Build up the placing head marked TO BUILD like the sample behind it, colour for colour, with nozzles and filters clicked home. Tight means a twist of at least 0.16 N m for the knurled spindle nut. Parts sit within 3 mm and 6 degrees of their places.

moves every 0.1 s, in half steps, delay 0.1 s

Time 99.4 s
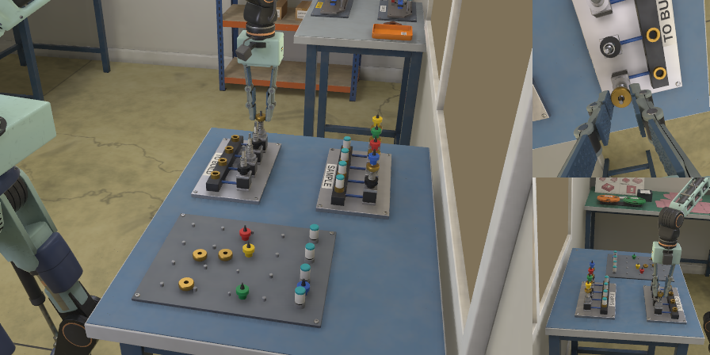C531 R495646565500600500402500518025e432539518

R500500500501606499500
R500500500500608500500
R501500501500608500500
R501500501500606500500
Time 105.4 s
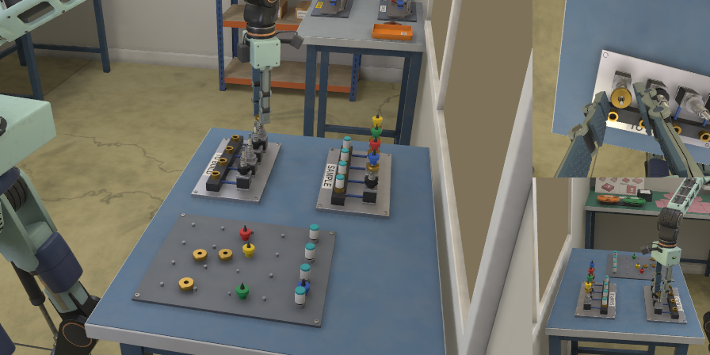C531 R495646565500600500541500409035e439546505

hold
R500500500500496500500
hold
hold
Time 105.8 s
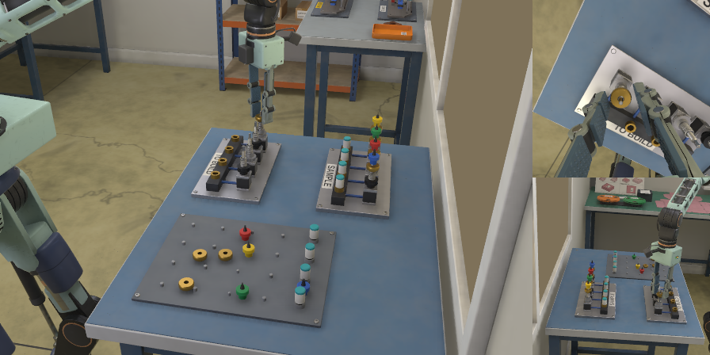C531 R496646565500600500559500419035e440547504

R499500501500502500484
hold
R500500500
hold
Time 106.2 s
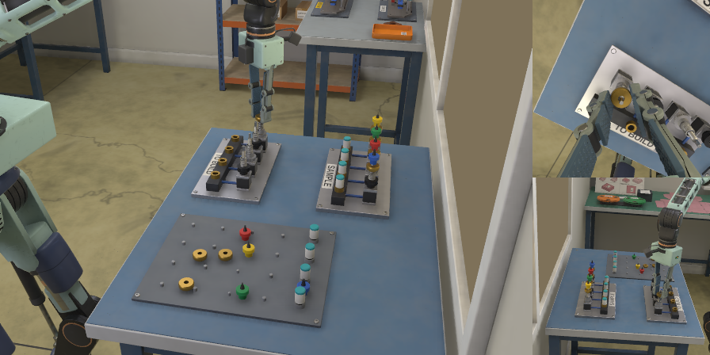C531 R495646565500600500558500419026e440547504

hold
R500500500500500500491
R500500500500504500500
R500500500500540500500
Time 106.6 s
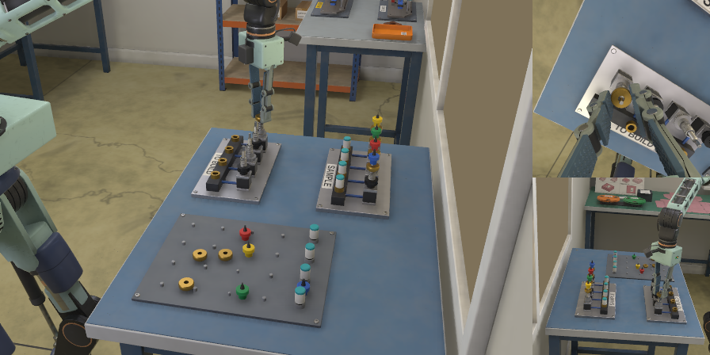C531 R495646565500600500558500419025e440547504

R500500500500584500500
R500500500500604500500
R500500500500606500500
R500500500500608500500
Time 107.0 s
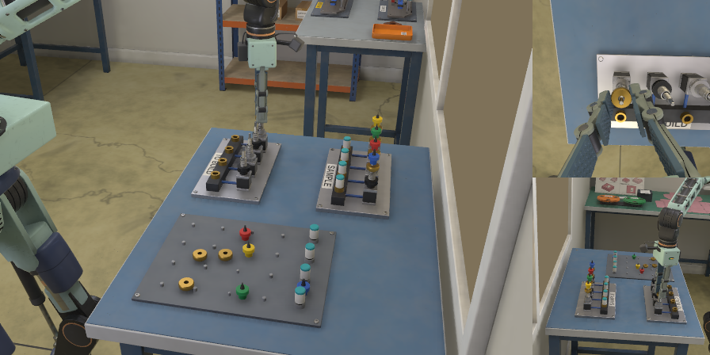C531 R495646565500600500500500400025e439544506

R500500500500610500500
R500500500500608500500
R500500500500608500500
R500500500500606500500
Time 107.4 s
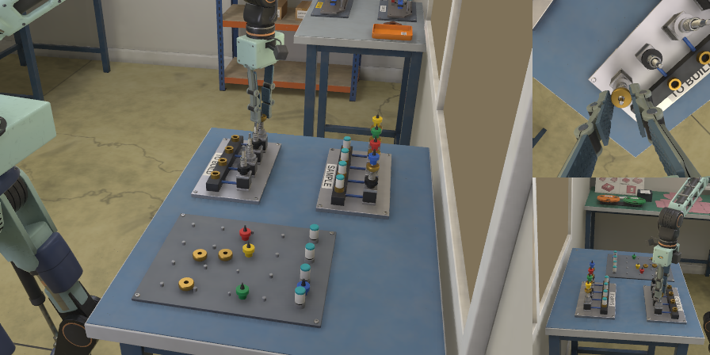C531 R495646565500600500427500432025e436541511

R501500501500608500500
R501500501500608500500
R501500501501608499500
R501500501501608499500
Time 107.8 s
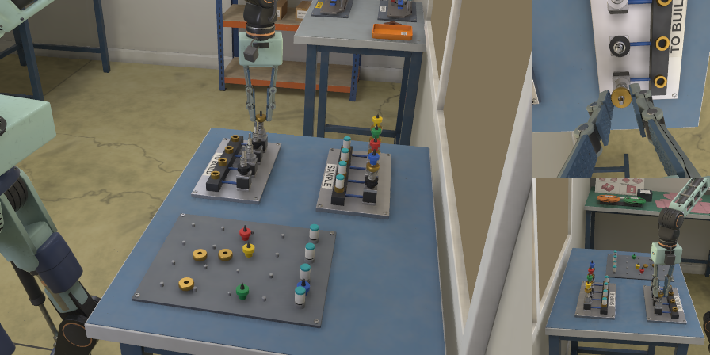C531 R495646565500600499400500497025e433539517

R501500501501608501500
R501500501500608500500
R501500501501608499500
R501500501501606499500
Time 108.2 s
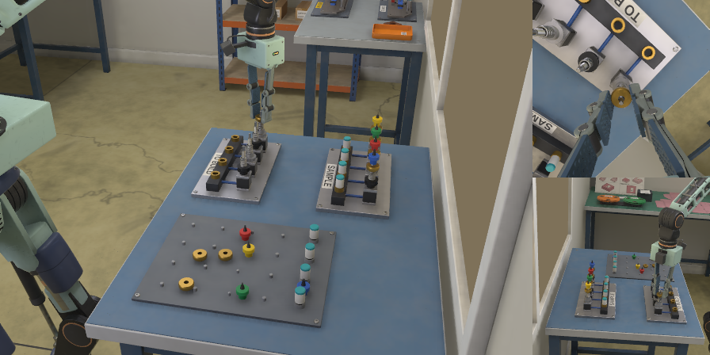C531 R495646565500600500438500578025e430538522

R501500501500606500500
R503500500500608500500
R503500500501608499500
R503500500501608499500
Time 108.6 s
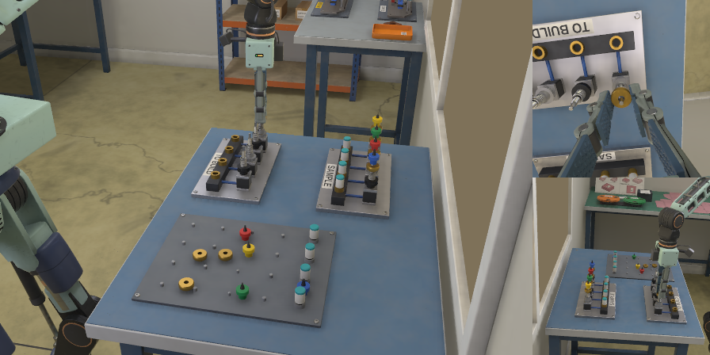C531 R495646565499600500504500600025e427538527

R503500500500606500500
R503500500501608499500
R501500499501610499500
R501500499500608500500
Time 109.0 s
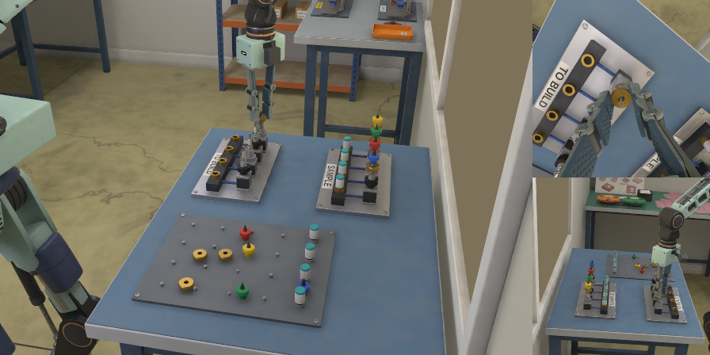C531 R495646565499600500576500565025e424538532

R501500499500608500500
R501500499499608499500
R501500499499608499500
R501500499500608500500
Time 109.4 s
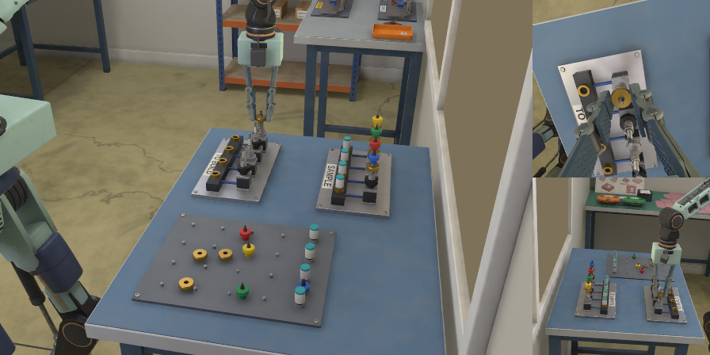C531 R495646565500600500597500477025e421539538

R501500499500608500500
R500500500500608500500
R500500500500602500500
R500500500500566500500
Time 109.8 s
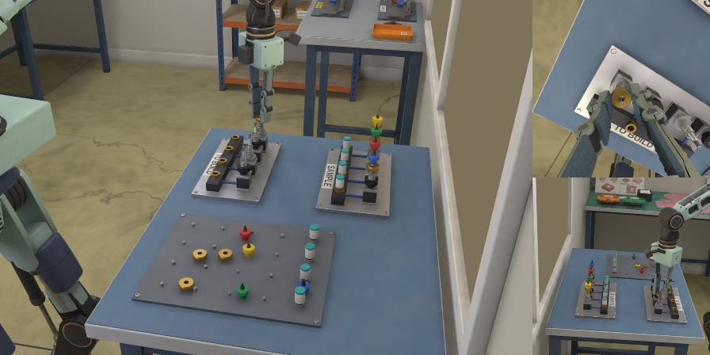C531 R495646565500600500550500414025e418541543

R500500500500524500500
hold
hold
R500500500500500500510
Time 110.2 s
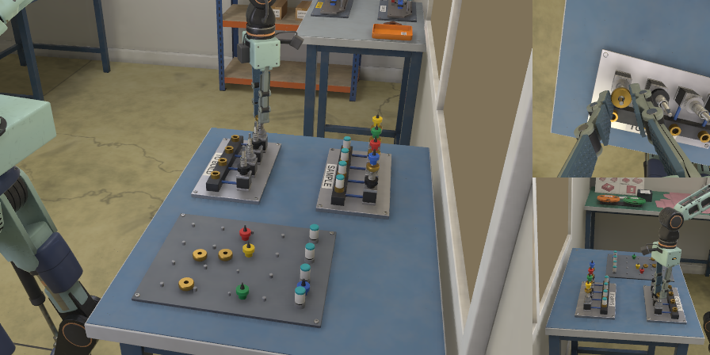C531 R495646565500600500532500405025e417542545

hold
hold
hold
R500500500500478500500
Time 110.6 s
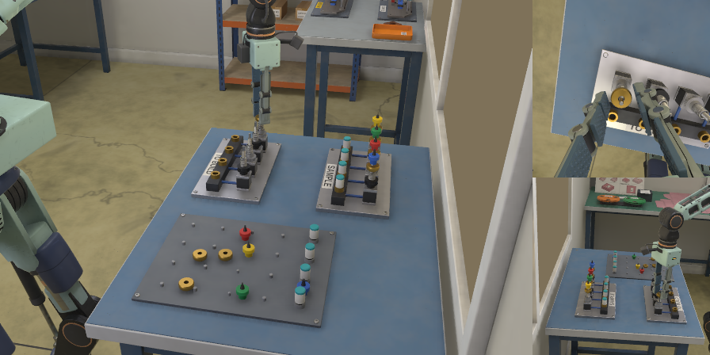C531 R496646565500600500532500405035e417542545

R500500500500436500500
R500500500500404500500
R500500497500394500500
R499500499500392500500
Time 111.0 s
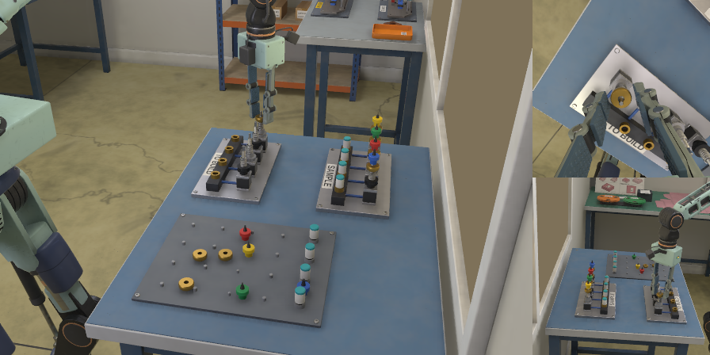C531 R496646565500600500575500434035e419541542

R500500500500392500500e508492483
R500500500500394500500
R499502501500392500500
R501500499500392500500
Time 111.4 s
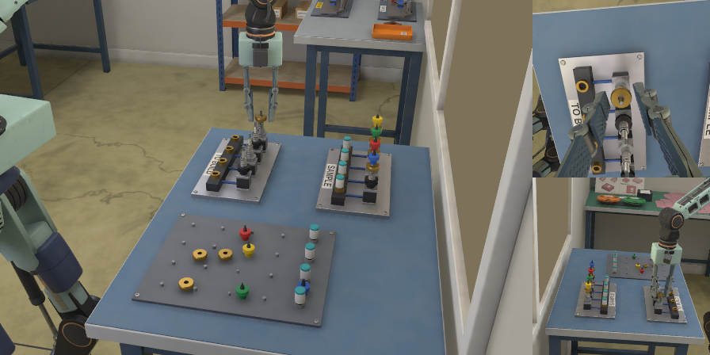C531 R495647565500600500600500500035e421539537

R500500500500392500500
R500500500499394499500
R500500500500394500500
R500498500500392500500
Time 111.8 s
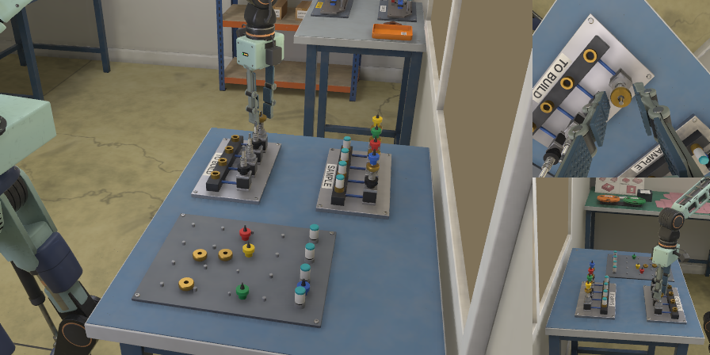C531 R495647565500600500560500580035e424538532

R500500500500392500500
R500500500500394500500
R500500500500392500500
R500500500500392500500
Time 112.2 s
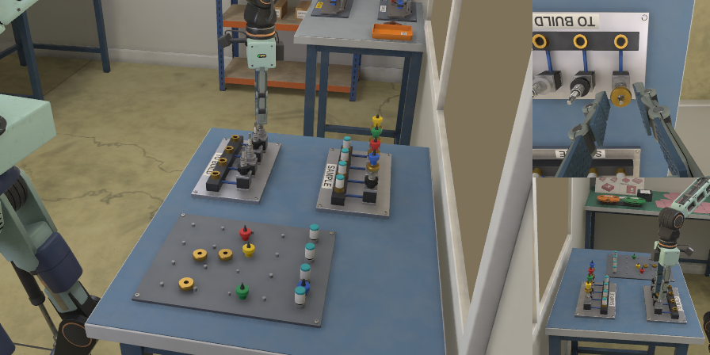C531 R496646565500600500482500598035e427537526

R500502500499392499500
R500502500499394499500
R500500500499392501500
R500498500499392501500
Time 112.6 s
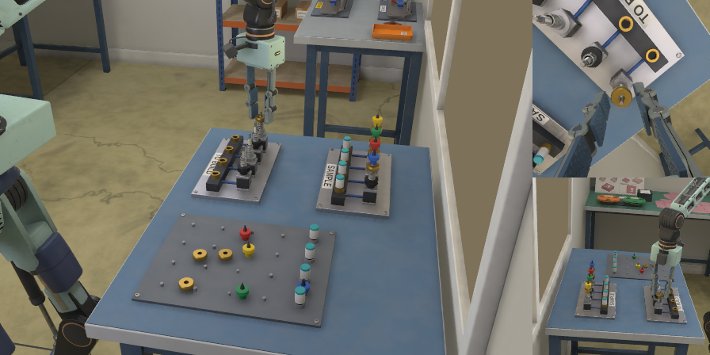C531 R495647565500600500416500554035e430538521

R500500500500392500500
R500500500500394500500
R500500500500392500500
R500500500500392500500
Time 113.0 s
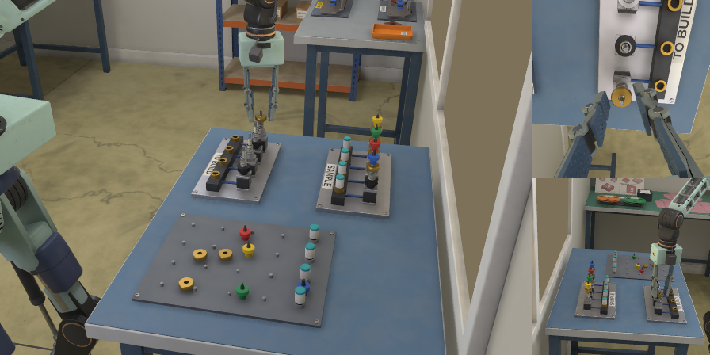C531 R496646565500600500403500475035e433540516

R500500500500394500500
R500502500500394500500
R500502500500394500500
R500500500501392499500
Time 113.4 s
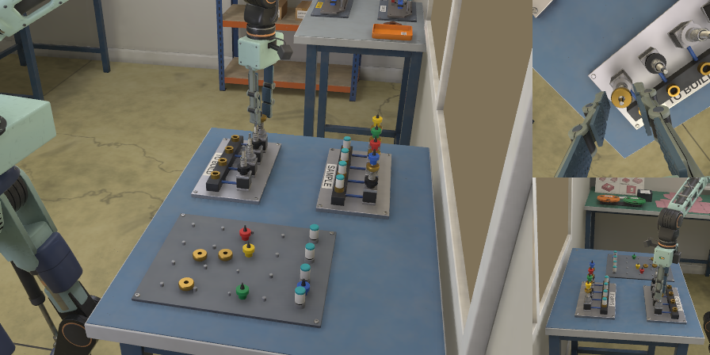C531 R495647565500600500453500412035e436542511

R500500500501392499500
R499500499499392499500
R500500500499392499500
R500500500500414500500
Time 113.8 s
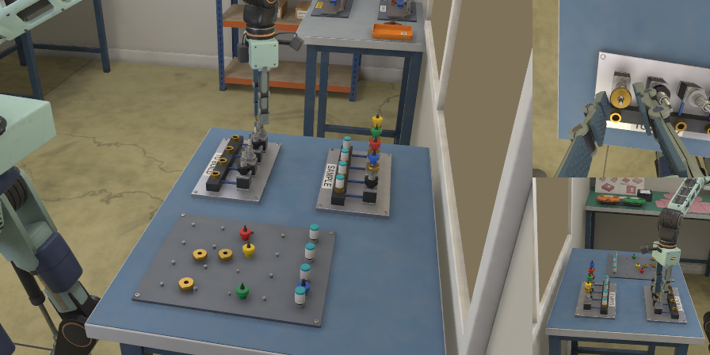C531 R495646565500600500532500405035e439545506

R500500500500456500500
hold
hold
R500500500500500500500
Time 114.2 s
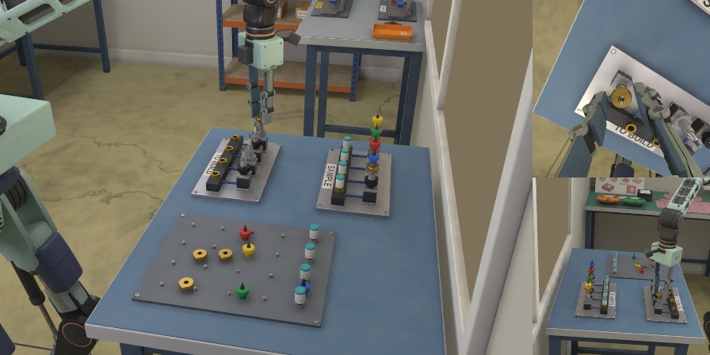C531 R495646565500600500559500419035e440546504

hold
hold
R500500500500500500482
hold
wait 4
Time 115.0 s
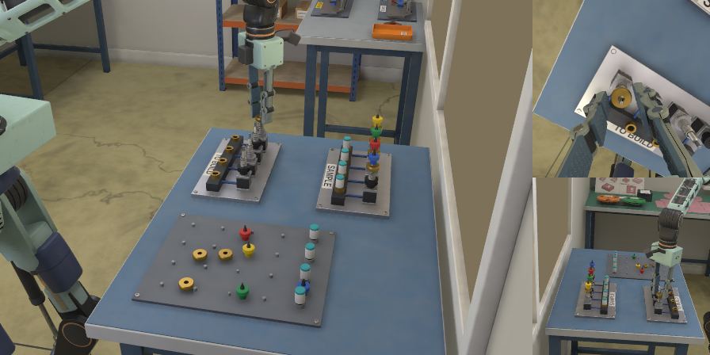C531 R495646565500600500559500419029e440546504

hold
hold
hold
hold
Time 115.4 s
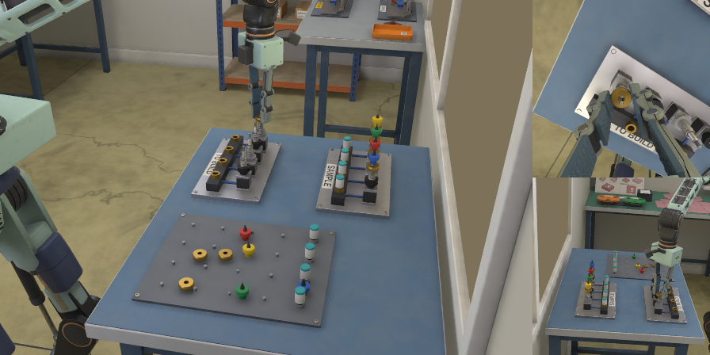C531 R495646565500600500559500419025e440546504

R500500500500522500500
R500500500501564501500
R500500500501596501500
R500500500501606501500
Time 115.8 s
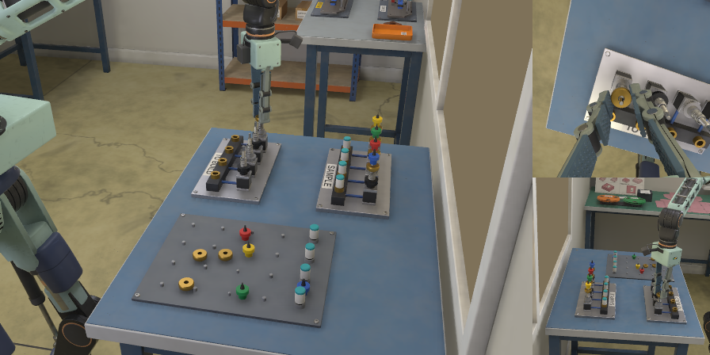C531 R495647565500600500530500405025e439545505

R500500500501608501500
R500500500501610501500
R500500500500608500500
R500500500500606500500
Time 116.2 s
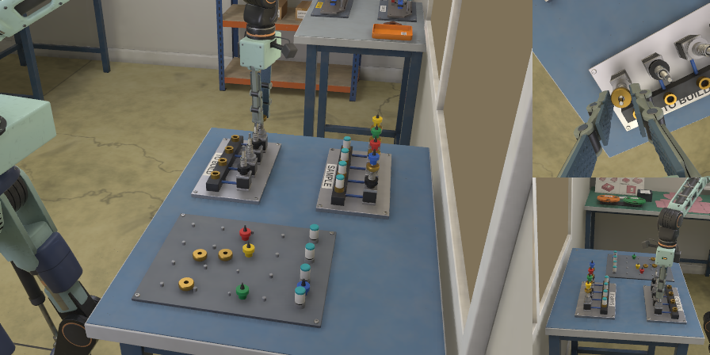C531 R495647565500600500459500409025e437542510

R500500500500606500500
R500500500500608500500
R501500501500608500500
R501500501500610500500
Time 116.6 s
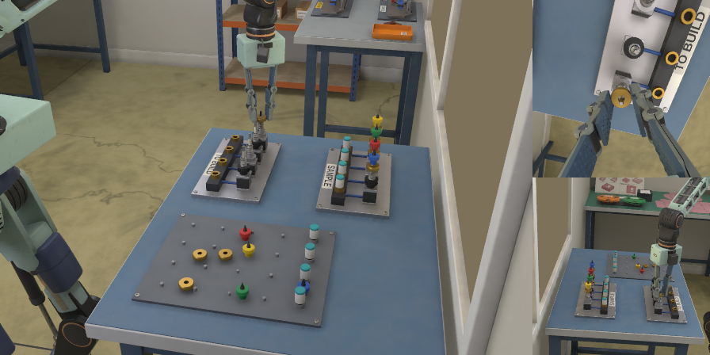C531 R495647565500600500403500477025e434540515

R501500501500608500500
R501500501500608500500
R501500501501608499500
R501500501501606499500
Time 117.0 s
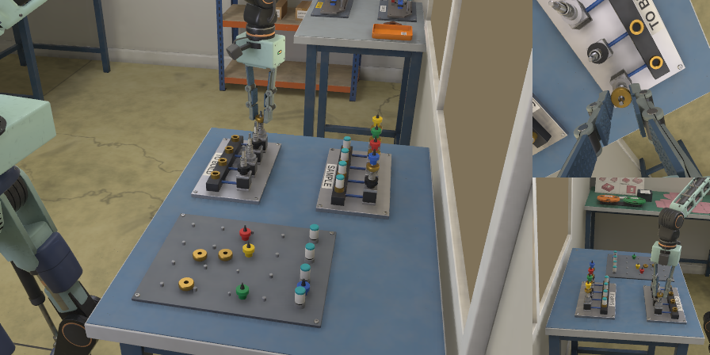C531 R495647565500600500417500556025e431538520

R501500501500608500500
R501500501500608500500
R503500500501608499500
R503500500501608499500
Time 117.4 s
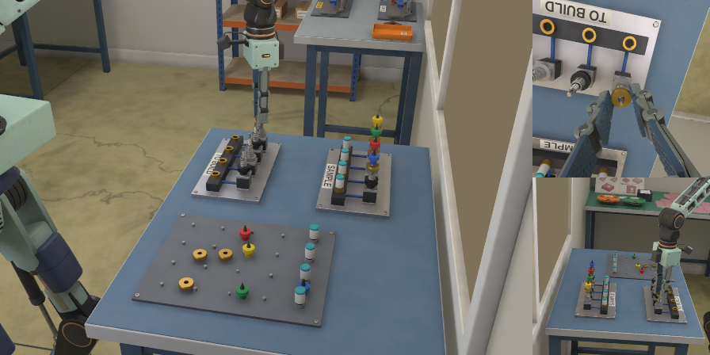C531 R495647565500600499474500597025e428538526

R503500500501608499500
R503500500501608499500
R503500500501608499500
R501500499501608499500
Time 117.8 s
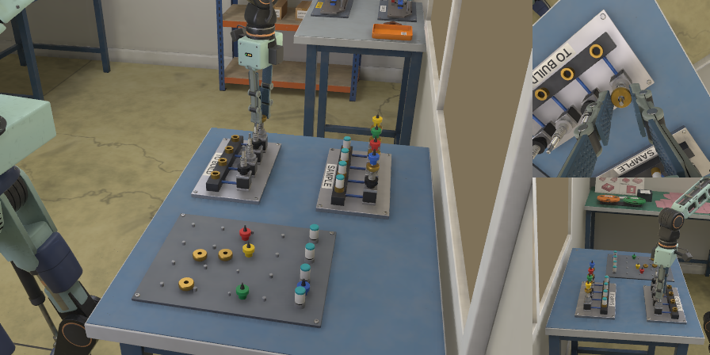C531 R495647565499600500561501579025e425538531

R501500499501608499500
R501500499501608499500
R501500499501608499500
R501500499499608499500
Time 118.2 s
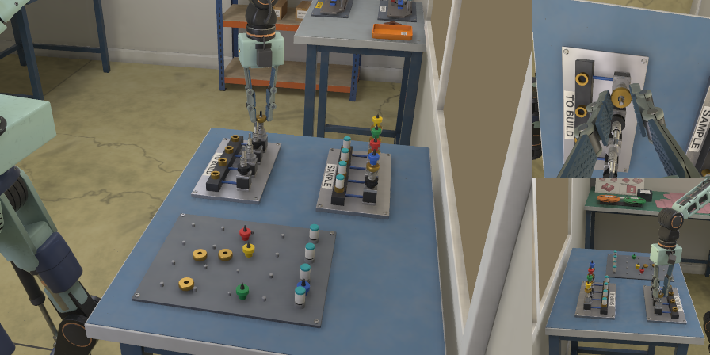C531 R495647565499600500600501509025e422539536

R500502500499610499500
R501502501500610500500
R500502500500610500500
R500502500500610500500
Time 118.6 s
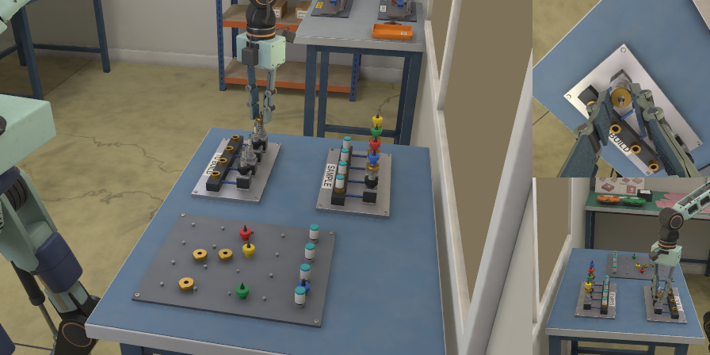C531 R495647565499600500575501433026e419541541

R500502500499588499500
R500502500499548499500
hold
hold
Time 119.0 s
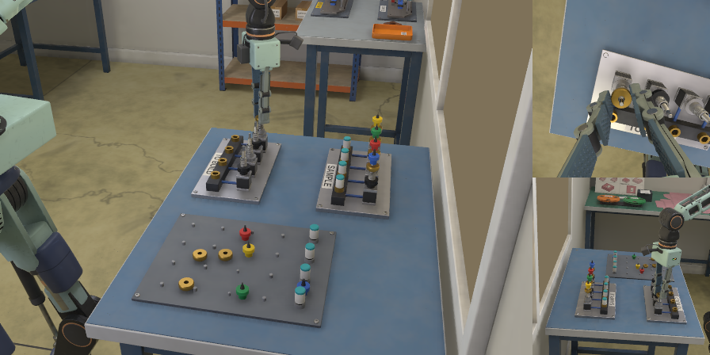C531 R496647565500600500532500405025e417542545

hold
hold
R499500499500500500510
hold
R500500500
